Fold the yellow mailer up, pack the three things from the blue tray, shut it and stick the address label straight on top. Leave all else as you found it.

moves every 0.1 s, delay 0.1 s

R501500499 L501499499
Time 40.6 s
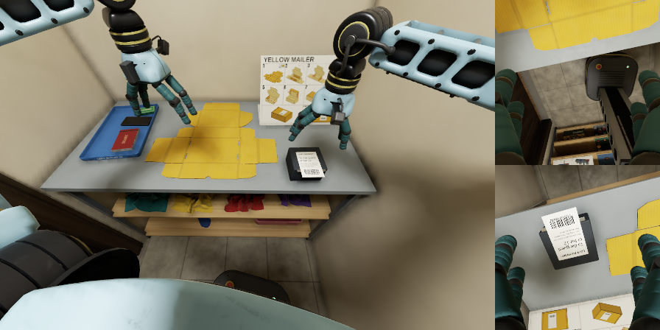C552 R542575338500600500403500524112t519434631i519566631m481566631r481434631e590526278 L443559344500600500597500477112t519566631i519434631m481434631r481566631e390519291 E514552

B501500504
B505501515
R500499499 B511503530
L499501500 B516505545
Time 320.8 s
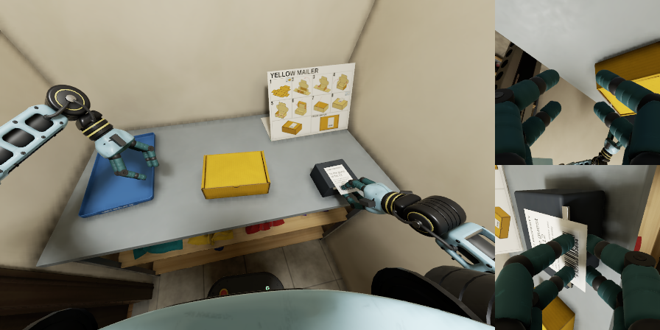C552 R582622323484572568516570430005t519490632i519511632m481511632r481490632e611568213 L418599328546587480541500591034t519525631i519475631m481475631r481526631e375559265 E494552

Rt500510495i500486493m500486493r500513493
Rt500514493i500481490m500481490r500519490
Ri500484492m500484492
R500501501i500486493r500516492
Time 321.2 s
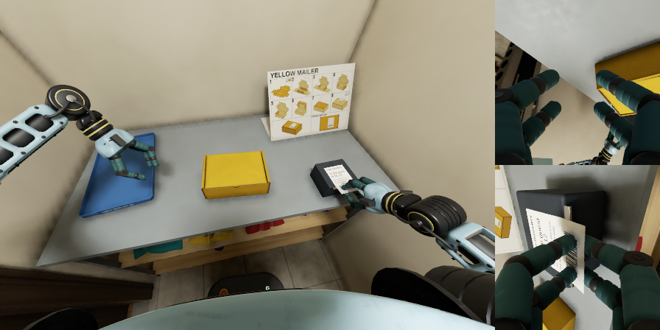C552 R582622323484571568516570430000t519492630i519507629m481507630r481492630e611568213 L418599328546587480541500591034t519525631i519475631m481475631r481526631e375559265 E494552

R500495510m500487493e510493515
R499488520e517488527 L500499499
R498483531e522483540
R497480538e522483545
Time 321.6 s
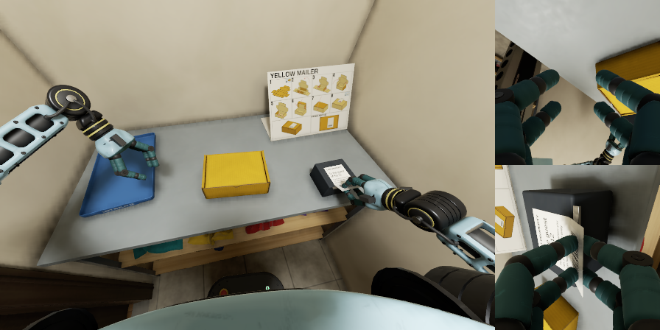C552 R582619326484572568516570430000t519494629i519506629m481506628r481494629e613567217 L418599329546587480541500591034t519525631i519475631m481475631r481526631e375559267 E494552

R497473538t500508496i500486493m500486494e517488541
R496462531e511491533
R491454524e508494529
R484453521501501500500
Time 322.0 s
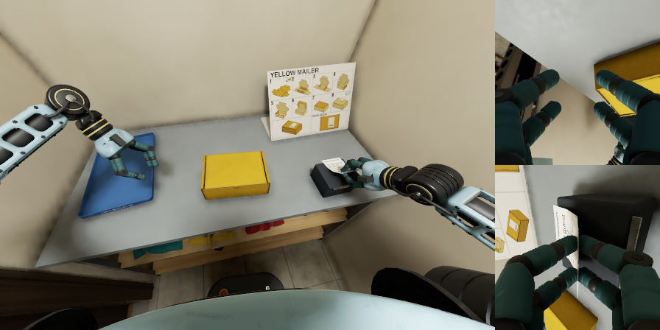C552 R581611336484572567516569429000t519495629i519506629m481506629r481494629e618562227 L417599328545587479541500591034t519525631i519475631m481475631r481526631e375559264 E494552

R473462523
R464474527501502500500
R457483534501502500500
R454488539501503500500
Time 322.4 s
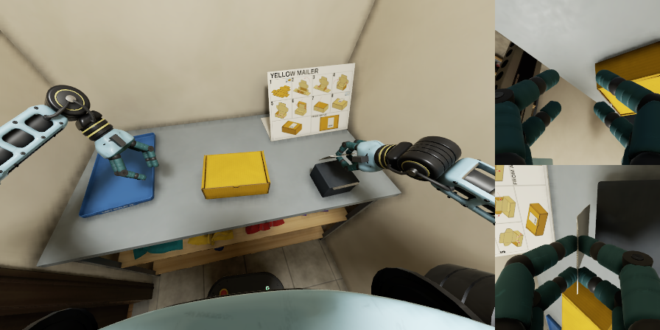C552 R573600344485572568515569430000t519495629i519506629m481505629r481494629e621559239 L417600328546587480541500591034t519525631i519475631m481475631r481526631e375559265 E494552

R457490539
R462492537501502500500
R467493534
R470494532501501500500
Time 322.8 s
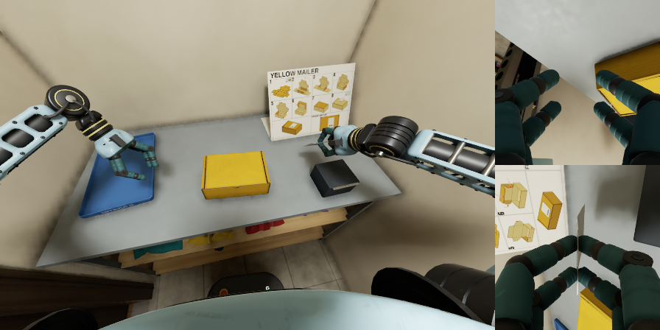C552 R560597356487572568513570429000t519495629i519506629m481505629r481494629e620550261 L418600328546587480541500591034t519525631i519475631m481475631r481526631e375559265 E494552

R468495526501502500500
R465496519
R462497513e477484539
R459497508501501501500e475484537
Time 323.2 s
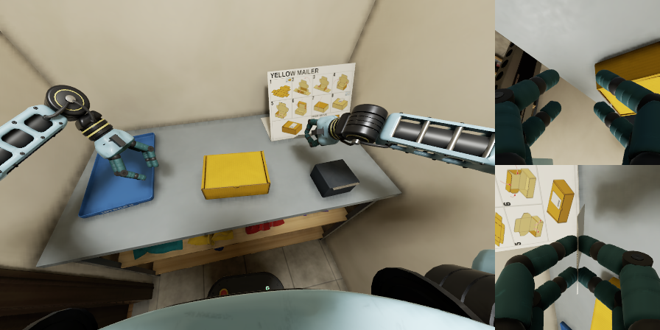C552 R549596365489572569512570429000t519495629i519506629m481505629r481494629e613543278 L418600328545587480541500591034t519525631i519475631m481475631r481526631e375559264 E494552

R450497498501502501500
R440498487
R432499477500502500500
R428499471500502500500e455487543
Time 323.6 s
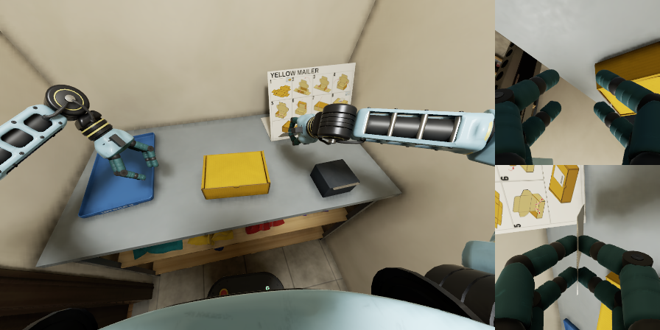C552 R535595364489571569511570430000t519495629i519506629m481505629r481494629e606539287 L418599328545587480541500591034t519525631i519475631m481475631r481526631e375559264 E494552

R427499469e447488543
R427500468501502500500e441489541
R427500468m500486492r500515492e435492538
R428500468501502501500e431495533
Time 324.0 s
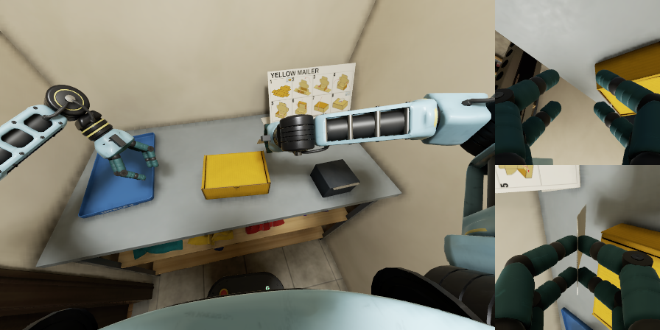C552 R512595356491571570509571430000t519495629i519506629m481505629r481494629e592535300 L418599328546587480541500591034t519525631i519475631m481475631r481526631e375559264 E494552

R433500469500502501500e433498527
R442500473e440498519
R460499480e458499511
Re476500505
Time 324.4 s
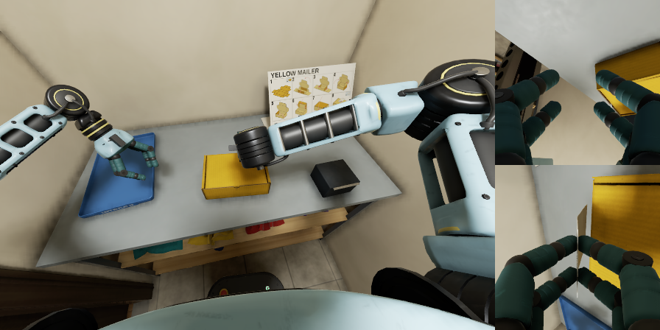C552 R492595347493571570507571430000t519495629i519506629m481505629r481494629e572534309 L418599328546587480541500591034t519525631i519475631m481475631r481526631e375559264 E494552

hold
L502499499
hold
hold
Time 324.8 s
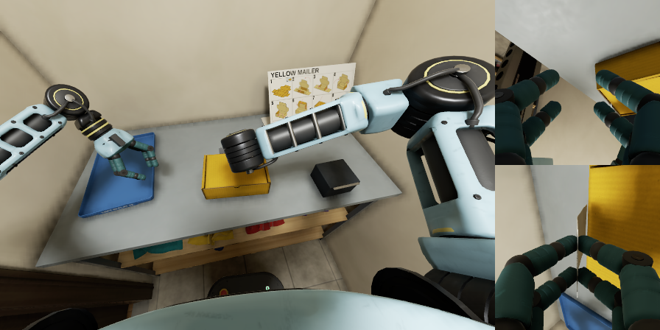C552 R488595345493571570507571430000t519495629i519506629m481505629r481494629e566533311 L418599328546587480541500591034t519525631i519475631m481475631r481526631e375559264 E494552

hold
hold
hold
R502500500t500508497i500487494
hold
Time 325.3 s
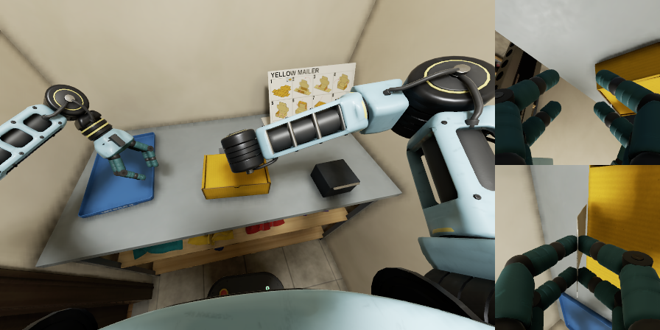C552 R488595345492571570507571430000t519495629i519506629m481505629r481494629e566533311 L418599328546587480541500591034t519525631i519475631m481475631r481526631e375559264 E494552

hold
hold
R501502499500500499500 L514502506501496505500t500495500i500504500m500505500r500496500
R501506500500499499500 L529504514502491510500
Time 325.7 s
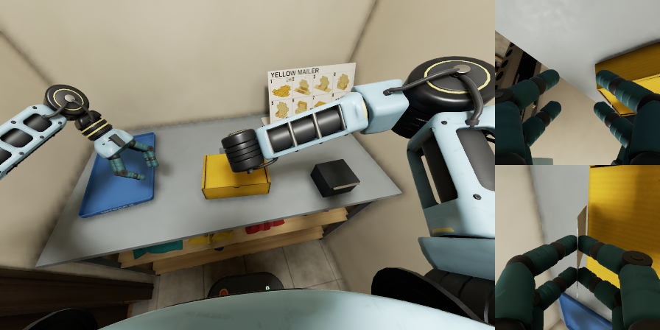C552 R489595345492571570507571430000t519494630i519506629m481505629r481494629e566534311 L418599328546587480541500591034t519525631i519475631m481475631r481526631e375559264 E494552

R501513500 L545507523503485515500t500495500i500504500m500505500r500496500
R502520499501499499500 L556509529503482519500t500495500i500504500m500505500r500496500
R502524494503499500500 L562510533504479521500t500495500i500504500m500505500r500496500
R503527488504499500500 L565511534504478522500t500495500i500504500m500505500r500496500
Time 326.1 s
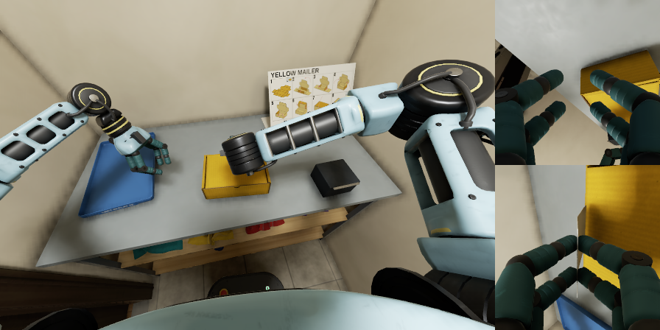C552 R489598346493571570509571430000t519494630i519506629m481505629r481494629e565535311 L428602334536592486529503596023t519519631i519479631m481480631r481521631e379559271 E494552

R503529482506499501500 L565511534505478522500t500495500i500504500m500505500r500496500
R503531479508500501500 L565511534505478522500t500495500i500504500m500505500r500496500
R503531478508500501500 L560510531505480520500t500495500i500504500m500505500r500496500
R503531479507500501500 L552508527504483518500t500495500i500504500m500505500r500496500
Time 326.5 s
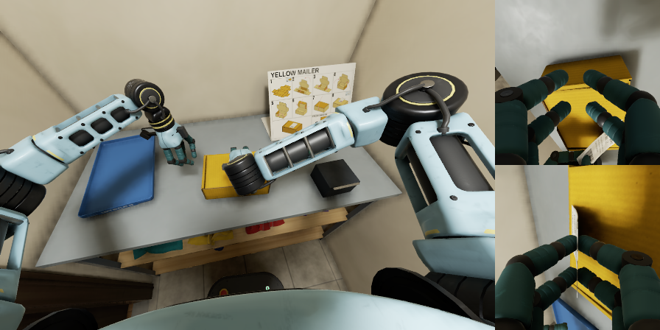C552 R489607342492567574509574434000t519494630i519506629m481505629r481494629e563540312 L447605344516599495506504600012t519512631i519484631m481486631r481516631e393559286 E494552

R502522484505500501500 L536506518504488513500t500495500i500504500m500505500r500496500
Lt500495500i500504500m500505500r500496500
Li500504500m500505500r500496500
L502499500i500504500m500504500r500496500
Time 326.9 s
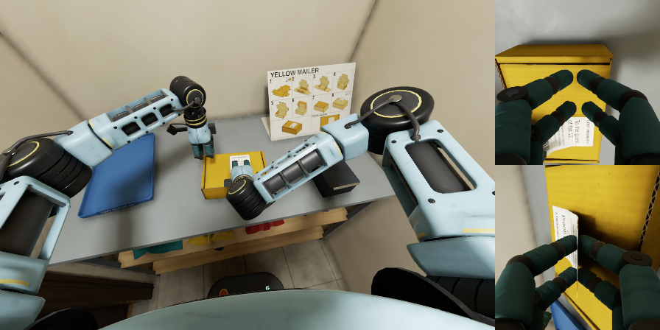C552 R489615337492562578508579439000t519494630i519506629m481505629r481494629e558546313 L459608352500600499490501600000t519505631i519489631m481493631r481511631e407557295 E494552

Li500504500r500496500
Li500505500r500496500
Li500505500r500495500
Lt500496498i500505498m500507497r500495498
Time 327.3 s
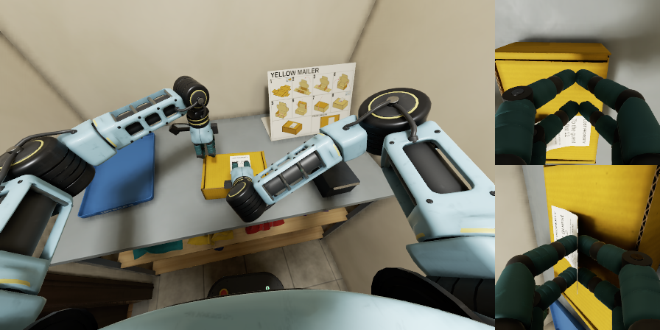C552 R489615336492562578508579439000t519494630i519506629m481505629r481494629e559546313 L460608352499600500490500599000t519505632i519491631m481494632r481509631e408557296 E494552

L510501500i500505497m500507497
L526502502m500506497
L542504503m500506497
L552504504r500495498
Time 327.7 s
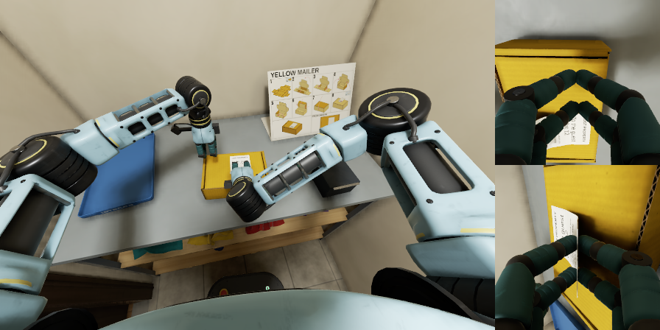C552 R490615336492562578508579439000t519494630i519506629m481505629r481494629e559546313 L464608353500600500490500599000t519505631i519492631m481495631r481508631e413557298 E494552

L556505504
L557505504r500495498
L549510504m500505498
L535519502
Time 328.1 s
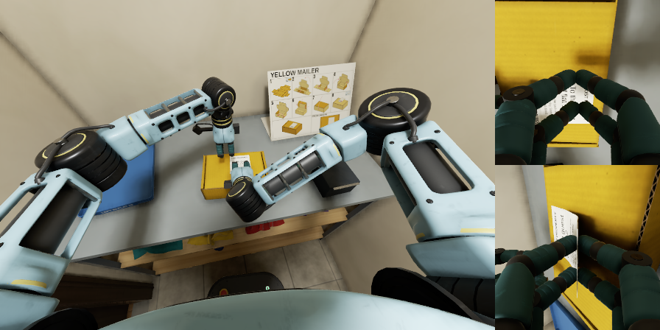C552 R489615336492562578508579439000t519494630i519506629m481505629r481494629e559546313 L478610354499600500490500599000t519505631i519492631m481496631r481508631e424558300 E494552

L519524501r500496498
L508524500t500497499i500504498
L502519499
L501514498
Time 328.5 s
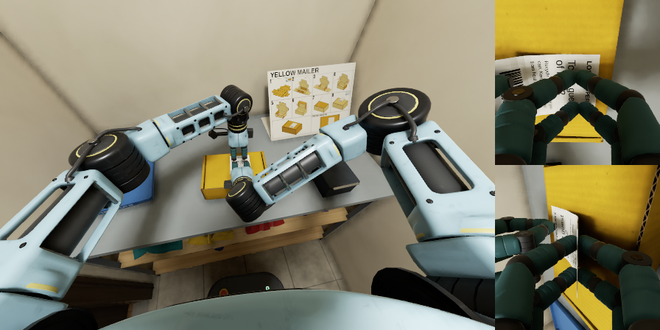C552 R489615336492562578508579439000t519494630i519506629m481505629r481494629e558546313 L487617355499600500490500599000t519505631i519492631m481495631r481508631e433560301 E494552

L500509498
R500500499 Lt500489494i500517491m500517490r500483491
Lt500480487i500530480m500529479r500470480
L500507499499500500500t500477484i500535474m500534473r500465475
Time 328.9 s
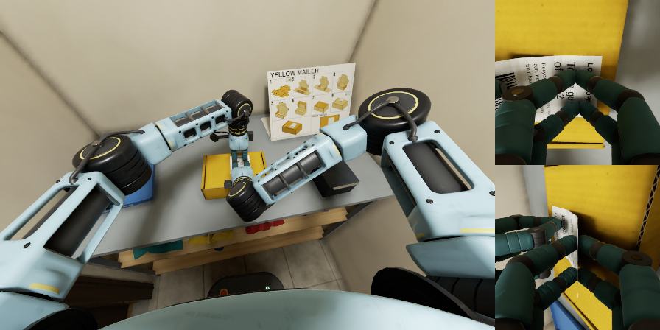C552 R489615337492561578508579439000t519494630i519506629m481505629r481494629e559546314 L487618355500600501490499599000t519503630i519493630m481497630r481507630e433561301 E494552

hold
Li500535475m500534474
Lt500478486
hold
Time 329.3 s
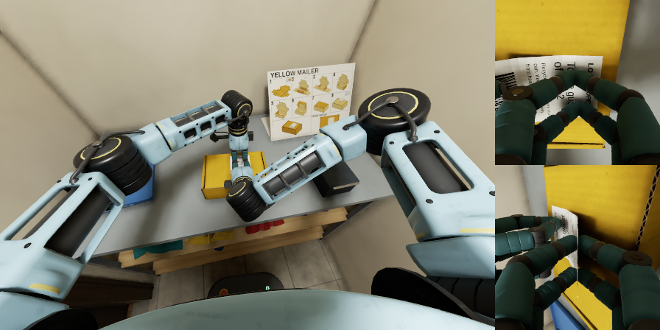C552 R489615337492561578508579439000t519494630i519506629m481505629r481494629e559546314 L487618356500600500490500599000t519502629i519493630m481497630r481507630e433561302 E494552

Rt500504498i500494497m500493496r500508496
Rt500500501i500501500m500499500r500499500
Rt500498500i500502500m500502500r500498500
Rt500496500i500504500m500504500r500496500 Li500534475m500533474
Rt500491499i500507500m500509500r500493500 Lt500484489i500527482m500526481r500473482
